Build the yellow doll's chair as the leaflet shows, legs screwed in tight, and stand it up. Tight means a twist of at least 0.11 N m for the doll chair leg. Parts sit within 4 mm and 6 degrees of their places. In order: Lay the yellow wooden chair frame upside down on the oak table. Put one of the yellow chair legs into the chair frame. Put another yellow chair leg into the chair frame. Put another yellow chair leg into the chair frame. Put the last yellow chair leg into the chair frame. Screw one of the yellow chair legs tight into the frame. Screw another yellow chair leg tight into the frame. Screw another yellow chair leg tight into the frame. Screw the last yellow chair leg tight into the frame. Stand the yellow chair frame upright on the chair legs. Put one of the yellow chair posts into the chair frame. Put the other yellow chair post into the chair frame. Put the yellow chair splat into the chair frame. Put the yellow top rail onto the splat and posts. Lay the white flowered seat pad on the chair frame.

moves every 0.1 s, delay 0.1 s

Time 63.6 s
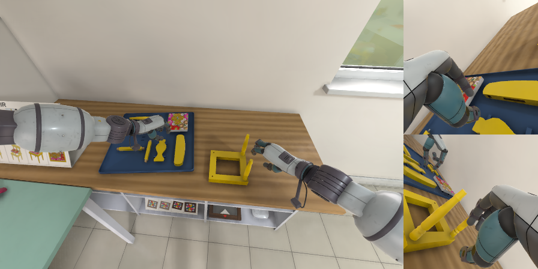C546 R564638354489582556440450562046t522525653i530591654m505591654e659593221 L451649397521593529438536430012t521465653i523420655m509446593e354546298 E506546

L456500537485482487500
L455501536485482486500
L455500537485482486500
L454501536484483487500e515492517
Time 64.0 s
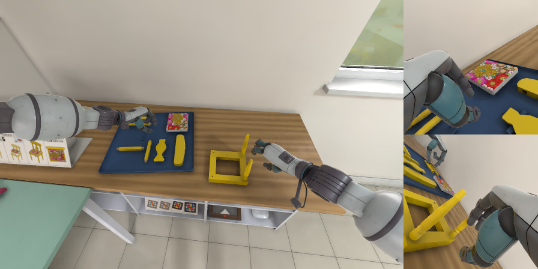C546 R564638354489582556440450562046t522525653i530591654m505591654e658593221 L432649412535593514466527410012t521465653i523419655m509446593e356543300 E506546

L455501536485483488500e518494520
L456504533485483488500
L464508529488485490500
L472512522491489492500
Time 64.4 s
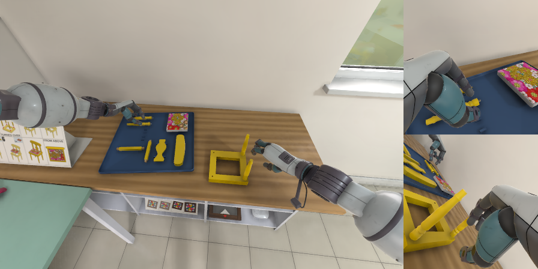C546 R564638354489582556440450562046t522525653i530591654m505591654e659593221 L414649426551586504493509401012t521465653i523419655m509446593e364541308 E506546

L484515512495494496500e510517508
L493514504498497499500e503516502
L499508501e500509499
hold
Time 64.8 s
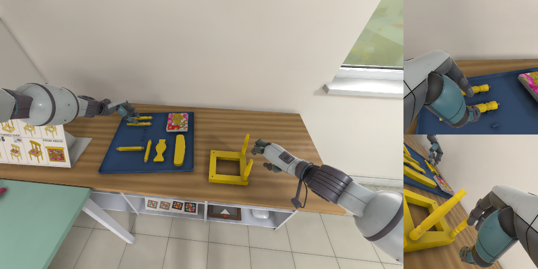C546 R564638354489582556440450562046t522525653i530591654m505591654e659593221 L406654432558582501503499400012t521465653i523419655m509446593e369546312 E506546

L501501499
hold
L500501500
L500502500
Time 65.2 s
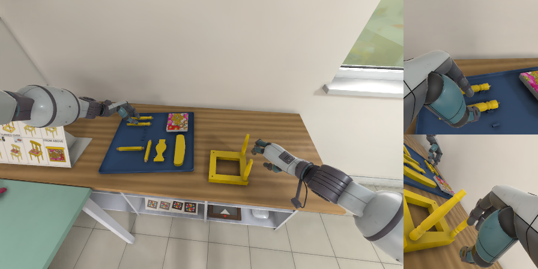C546 R564638354489582556440450562046t522525653i530591654m505591654e659593221 L406655432557582502504500400012t521465653i523419655m509446593e368547312 E506546

L500505500
L500510500
L500514501499501499500
L500516500
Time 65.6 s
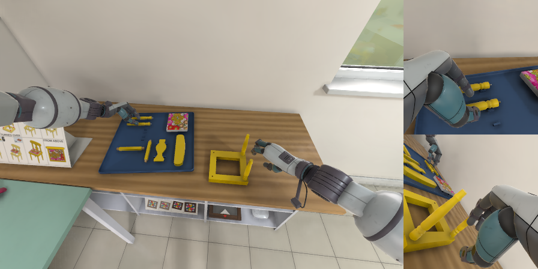C546 R564638354489582556440450562046t522525653i530591654m505591654e659593221 L406657432557582502504500400012t521465653i523419655m509446593e369549313 E506546

L501515500
L501511500
L500507500
hold
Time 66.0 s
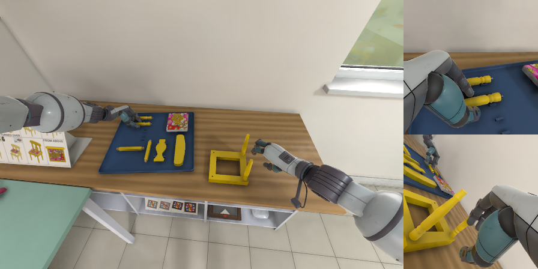C546 R564638354489582556440450562046t522525653i530591654m505591654e659593221 L406662432558581501503499400012t522465654i523419655m509446593e371554314 E506546

hold
Lt498498500i500503500
Lt498494500i500506500
hold
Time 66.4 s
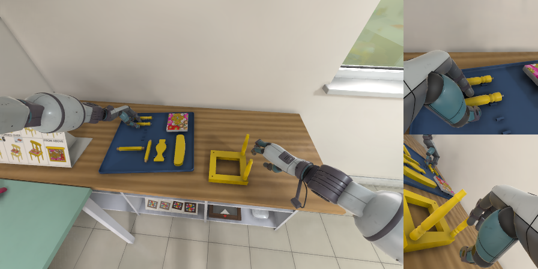C546 R564638354489582556440450562046t522525653i530591654m505591654e659593221 L406663432558581501503499400012t523465654i523420655m509446593e372554314 E506546

Lt498493499i501507499
Lt498492499i501507500
Lt498492499
Lt498496499i500501500
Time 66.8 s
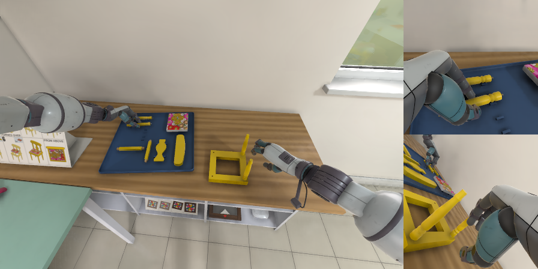C546 R564638354489582556440450562046t522525653i530591654m505591654e658593221 L406662432558581500503498400006t523463654i524427656m508446593e372554314 E506546

L502505501t499492498i501504498m500500499
Lt499489497i501507497m500501496
Lt499487496i501509497
Lm500500496
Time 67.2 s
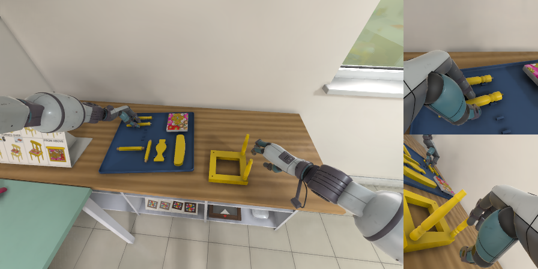C546 R564638354489582556440450562046t522525653i530591654m505591654e659593221 L406662432558581500503498400005t523463654i524428655m508446591e372554315 E506546

Lt499486496m500500496
Lm500500496
Lm500500496
hold
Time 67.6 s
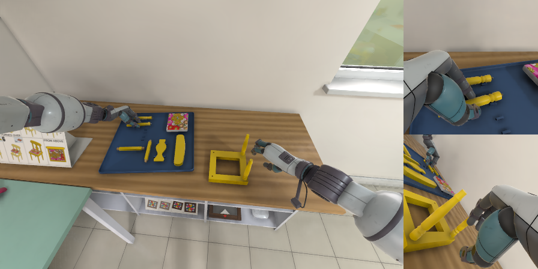C546 R564638354489582556440450562046t522525653i530591654m505591654e659593221 L406663432558581500503498400005t524463654i524429655m509446586e372554315 E506546

L501503501m500500496
L500498501
L500490500501500501500i502509497m500500496
L501480499502501501500t500489498i502508498m500499497
L503472497503502501500t501493498i501506498
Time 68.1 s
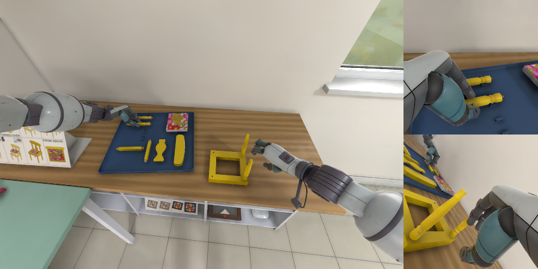C546 R564638354489582556440450562046t522525653i530591654m505591654e659593221 L406661431558582501503499400003t522461653i524427655m509446581e371552313 E506546

L512474492506506502500t502494499i500505498m500499501
L523480488510511504500i500506498m500500503
L533488483514515506500
L538491479517518507500i501507498m500500502
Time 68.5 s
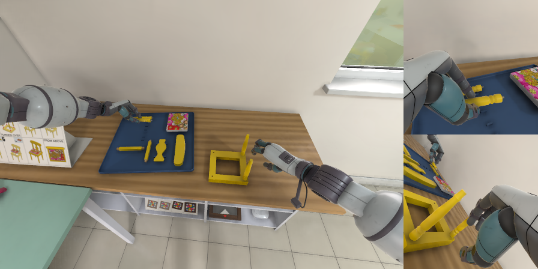C546 R564638354489582556440450562046t522525653i530591654m505591654e659593221 L411651429555584503494508400004t522461654i524427655m509445580e365546309 E506546

L540492477518519507500t501492498i501508498
L541492477519519507500t502491498i502509498m500499499
L541492477519520507500t502490497i501510497m500499498
L541493478519520507500t502489497i501511497m500499497
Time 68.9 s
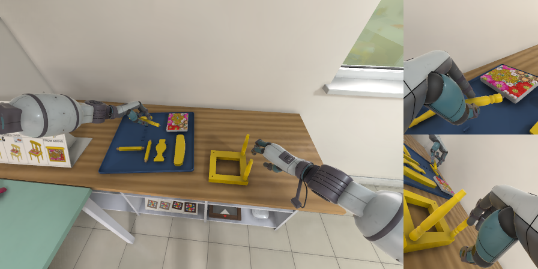C546 R564638354489582556440450562046t522525653i530591654m505591654e659593221 L427647421546588513467530411004t522461654i524427655m509445582e358552301 E506546

L541493478518520507500
L541495477518520507500
L541493477519520507500
L541494476519519507500
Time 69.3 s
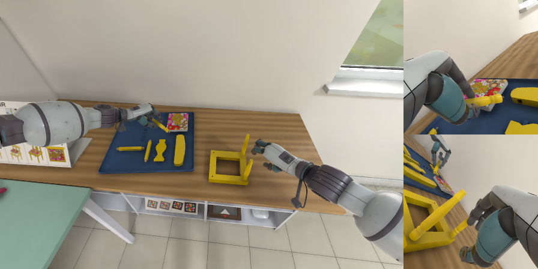C546 R564638354489582556440450562046t522525653i530591654m505591654e659593221 L444644412541588524440546435004t522460654i524427655m509444579e355559296 E506546

L541494477518519507500
L540495477518520507500
L540494478518520507500
L541494478518520507500
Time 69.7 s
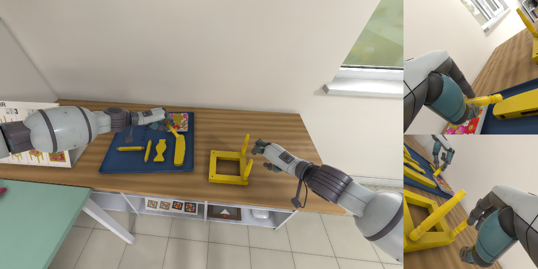C546 R564638354489582556440450562046t522525653i530591654m505591654e659593221 L461641403540584537420551469004t522460654i524427655m509444579e356565295 E506546

L540494477518520508500
L540494477519519508500
L540493478519519507500t503489497m500500499
L540494478518520507500
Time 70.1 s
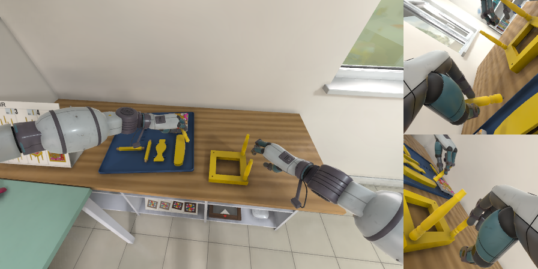C546 R564638354489582556440450562046t522525653i530591654m505591654e659593221 L478638394542577548411545507004t522460654i524427655m509444579e359567298 E506546

L538494478518520508500
L539494478518519508500
L539494479518519508500
L539494478518519508500
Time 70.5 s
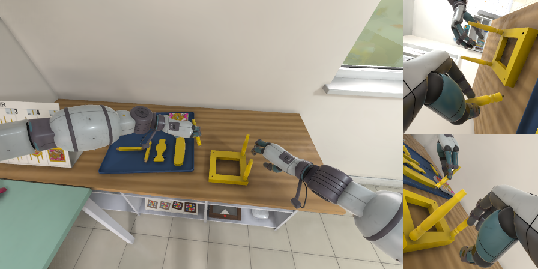C546 R564638354489582556440450562046t522525653i530591654m505591654e659593221 L495635385549568555414528542004t523460654i524427655m509444578e364567303 E506546

L536497480517518508500
L531501483514516507500
L521508489510511505500
L511514494505505502500
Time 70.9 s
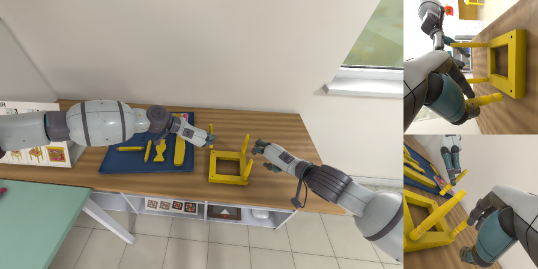C546 R564638354489582556440450562046t522525653i530591654m505591654e658593221 L510634377557559557426505567004t523460654i524427656m509444578e371564311 E506546

L504515497502502501500
L501511499t501492498i501508497
L500506500t500495499i501505498m500501502
L500503500499500500500m500501503
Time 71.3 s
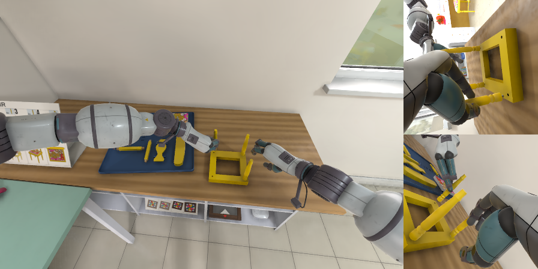C546 R564638354489582556440450562046t522525653i530591654m505591654e659593221 L514639375558557558430500571004t523460654i524427655m509444578e374566313 E506546

Li501506498m500501504
hold
hold
L499501500501500501500
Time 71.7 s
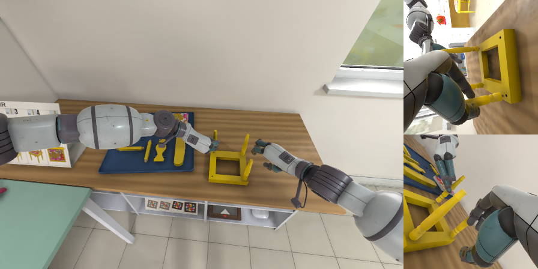C546 R564638354489582556440450562046t522525653i530591654m505591654e659593221 L514640375558558557430500571005t523461654i524427655m509445582e374567313 E506546

L499503499
L499503499501500501500
hold
L500501500
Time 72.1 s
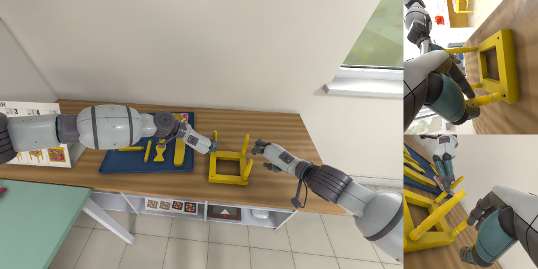C546 R564638354489582556440450562046t522525653i530591654m505591654e659593221 L513641375558558558430498571005t523461654i524427655m509445583e374566313 E506546

L500502500
L500503500
hold
L500502500
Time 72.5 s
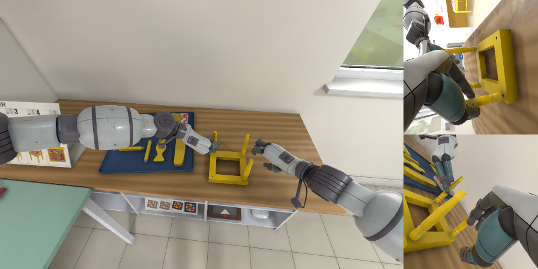C546 R564638354489582556440450562046t522525653i530591654m505591654e659593221 L513642375558558558430498571005t523461654i524427655m509445583e374567313 E506546

hold
hold
hold
L501501500
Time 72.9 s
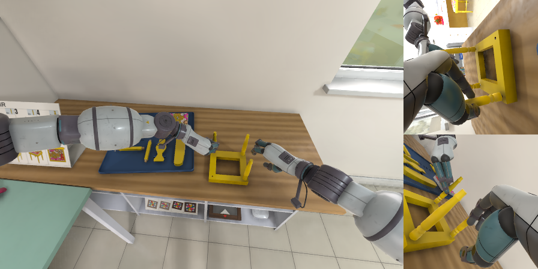C546 R564638354489582556440450562046t522525653i530591654m505591654e659593221 L513642375558558558430498571005t523461654i524427655m509445583e374567313 E506546

L501501500501500501500t501495499i501504499m500500501
L501501500t500498500i500501500
Lt500501500i500499500m500500499
Lm500500499
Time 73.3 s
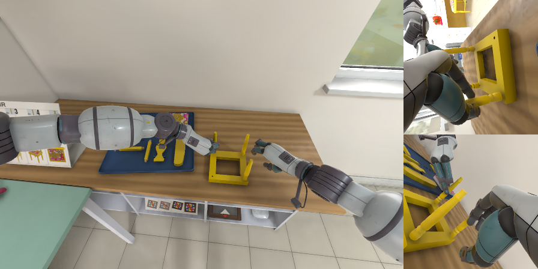C546 R564638354489582556440450562046t522525653i530591654m505591654e659593221 L513642375557558558430497571005t523461654i524426655m509445583e375566313 E506546

Lt500501500i500499500
Lt500501500
Lt500503500i499497500
Lt500506500i499493500m500500503
Lt499506499i499491499m500499504
Lt499503499m500499505
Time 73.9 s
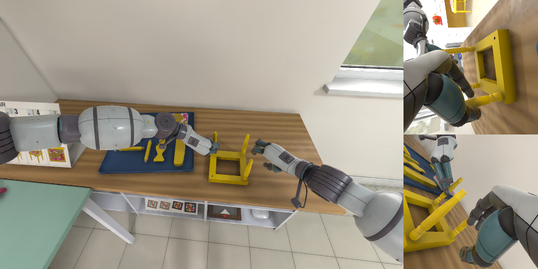C546 R564638354489582556440450562046t522525653i530591654m505591654e659593221 L513642375557558558430497571013t523467654i523421655m509445584e375566314 E506546

Li499496500m500499504
hold
Lm500500503
hold
Lm500500502
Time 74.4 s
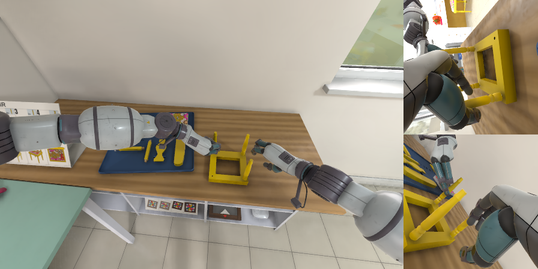C546 R564638354489582556440450562046t522525653i530591654m505591654e659593221 L513643375557558558430497571018t522468653i523415655m509444590e375566313 E506546

Lm500500502
Lm500501502
R499499500
R497496500500502500500 L497498497m500501501
R493492500500504499500 L493494494501500499500
R488485498500507498500 L487489490501499499500
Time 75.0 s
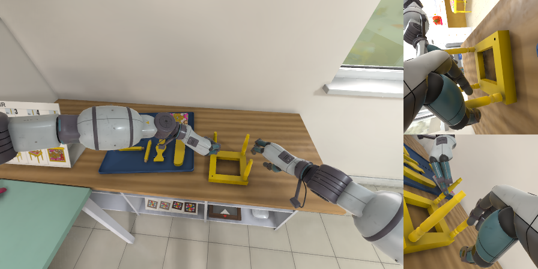C546 R563637354490582556441450563046t522525653i530591654m505591654e658594221 L513642374557558558430497571018t522469653i523415655m509446593e374566313 E506546

R485481497501509498500 L481486487500498498500t499499500i500502500
R487482497501508498500 L474486492499493495500t499500500i500501500
R491487498501506499500 L468490500498488491500t500496499i501505499m500500499e469510466
R495493499501503499500 L465494509497484487500t500499500i500502500m499500500e470519461
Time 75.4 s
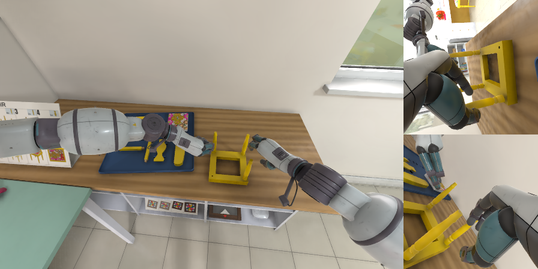C546 R558630353498582557447451569046t522525653i530591654m505591654e653603221 L504637371555555562425501566017t521468653i523416655m509446593e366564306 E506546

L464497514497481485500t500501500i500501500e474526459
L466498515497481486500t500498500i500503500m500500499e479529460
L469499513498483488500t500499500i500501500m500500501e484530462
L472499512499485489500t500499500i500501500e488531463
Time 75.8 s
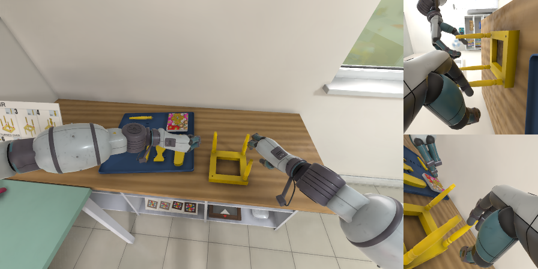C546 R557629353499582558448450569046t522525653i530591654m505591654e651605221 L489634376548549573413519544013t521466653i523420655m508446592e355572291 E506546

L473499512499485489500t500496499i500504499m500500499e491533464
L474498512498485489500t500501500i500500499m500499500e495534464
L475499512498485489500t500498500i500503500m500500499e498536464
L475497512499486489500t500501501i500497501m500500501e501538464
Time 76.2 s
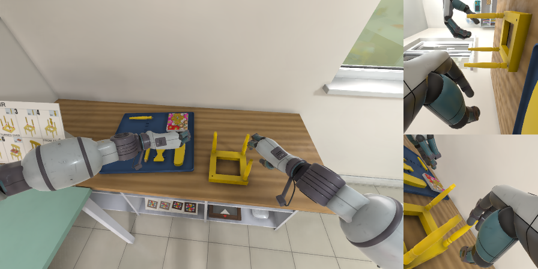C546 R557629353499582558448450569046t522525653i530591654m505591654e651605221 L478633381539545580409534525011t521465652i523422654m508445592e351584277 E506546

L474500512499485489500e505541463
L474498513499484489500
L472498514497484489500
L468502518494482488500
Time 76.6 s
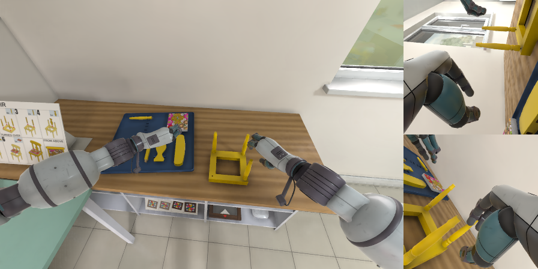C546 R557629353499582558448450569046t522525653i530591654m505591654e651605221 L467632387529542586413549505012t521465653i524419655m508446593e352598263 E506546

L465501525490480486500
L465505530484481487500
L467506534481483488500
L469506536480485488500e511508513
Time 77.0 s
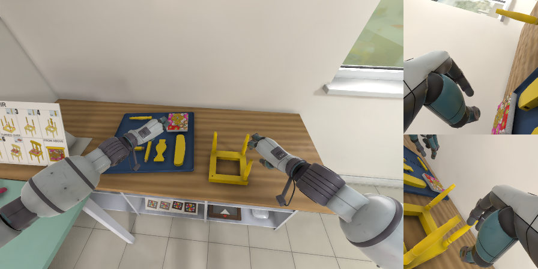C546 R557629353499582558448450569046t522525653i530591654m505591654e651605221 L452633397516554582425561474012t521465653i524419655m508446593e358611254 E506546

L470508535478485488500
L469507535478485488500
L469507536478486488500
L468508536478486488500
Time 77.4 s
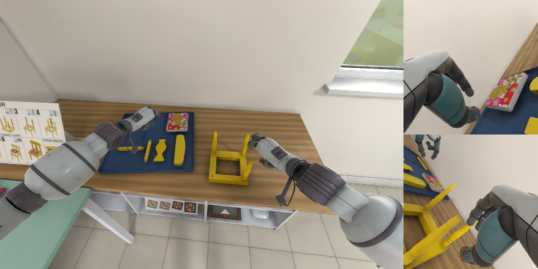C546 R557629353499582558448451569046t522525653i530591654m505591654e651605221 L439637411512575565445559441012t521465653i524419655m508446593e361611262 E506546

L468507537478485488500
L469508536478486488500
L468509536478486489500
L467508537478486489500
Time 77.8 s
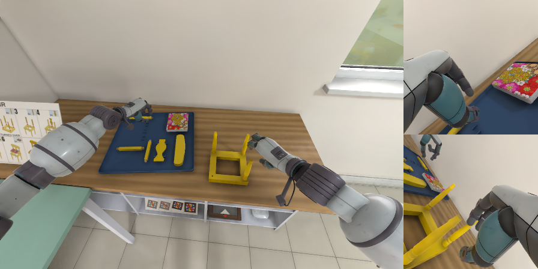C546 R557629353499582558448451569046t522525653i530591654m505591654e651605221 L426641425517590541469544416012t521465653i524419655m508446593e365607275 E506546

L468509537478486489500
L467508537478486489500
L469511534479487490500
L474515529483489492500
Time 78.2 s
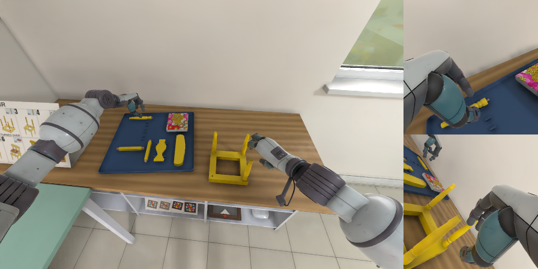C546 R557629353500582558448451569046t522525653i530591654m505591654e651605221 L412645439528595514492517402012t521465653i524419655m508446593e374602292 E506546

L482519521487491494500
L490518511493495497500
L496514504498497500500
hold
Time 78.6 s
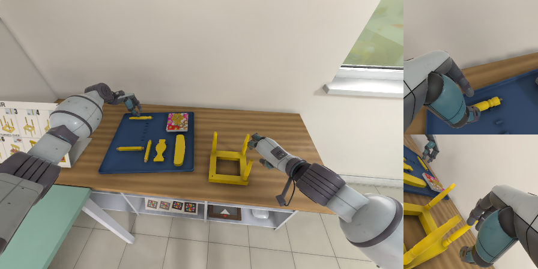C546 R557629353499582558448451569046t522525653i530591654m505591654e651605221 L406653446536593502503501400012t521465653i524419655m508446593e385597305 E506546

hold
L500500500
hold
hold
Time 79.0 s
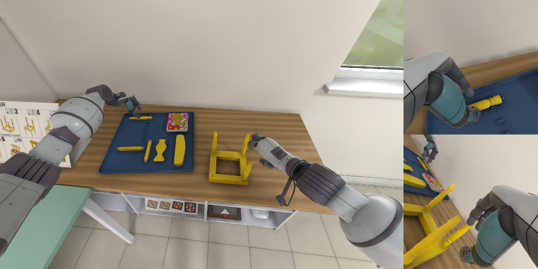C546 R557629353499582558448450569046t522525653i530591654m505591654e651605221 L405654446534594503504502400012t521465653i524419655m508446593e385598306 E506546

L500502501
L500505501
L500509501
L500513501
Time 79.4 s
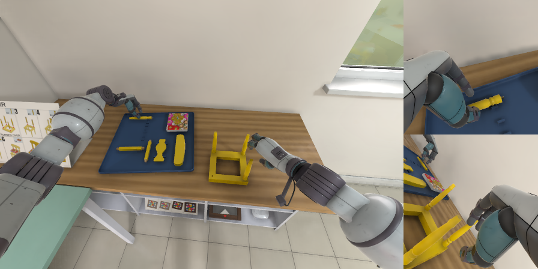C546 R557629353499582558448451569046t522525653i530591654m505591654e651605221 L406655447534594503504502400012t521465653i524419655m508446593e386598306 E506546

L500515501
L500514501
L500511500
L500507500
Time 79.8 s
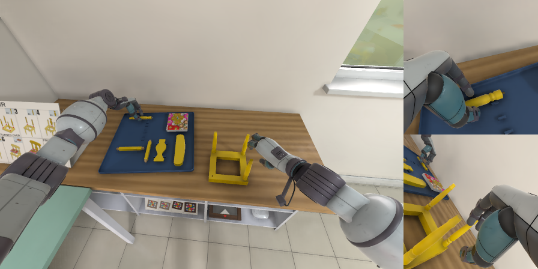C546 R557629353499582558448451569046t522525653i530591654m505591654e651605221 L405661447534594503504502400012t521465653i524419655m508446593e388599307 E506546

hold
hold
Lt499500500
Lt499496500i500504500
Lt499495500i500505500
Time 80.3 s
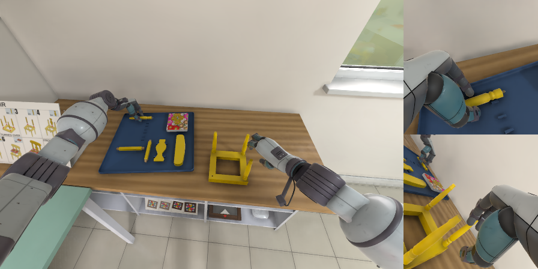C546 R557629353499582558448450569046t522525653i530591654m505591654e651605221 L405662447534594503504501400012t522465653i524419655m508446593e389599307 E506546

Li500506500
Lt499494500i500506500
Lt499493499i501506500
Lt499492499i500504500
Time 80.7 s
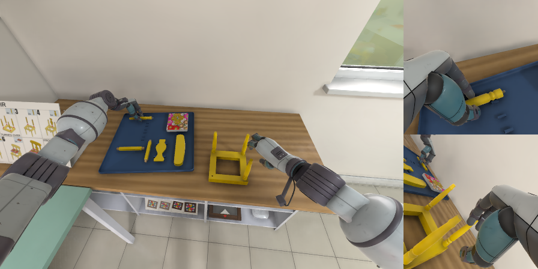C546 R557629353499582558448450569046t522525653i530591654m505591654e651605221 L405661447534594503504501400007t522463654i524426655m508446593e389599307 E506546

Lt499495499
Lt499492498i501506498m500500499
Lt500489497i502510497m500500496
Lt500487496i502511496
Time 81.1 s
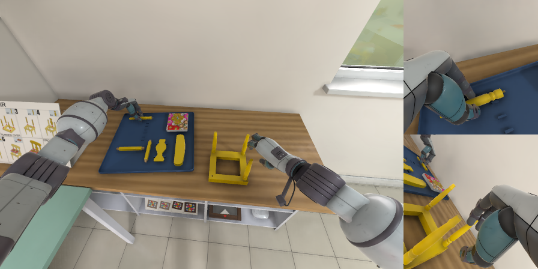C546 R557629353499582558448450569046t522525653i530591654m505591654e651605221 L405661447534594503504501400005t522462654i524428655m508446592e389599307 E506546

Lm500500496
Lm500500496
Lm500500496
Lm500500496
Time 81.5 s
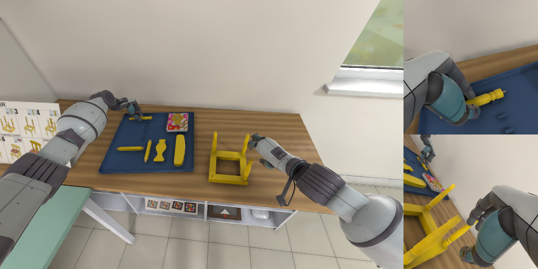C546 R557629353499582558448450569046t522525653i530591654m505591654e651605221 L405662447534594503504501400005t522462654i524428655m508445587e389599307 E506546

hold
L501500501500501500500m500500496
L500494500
L500485500m500500496
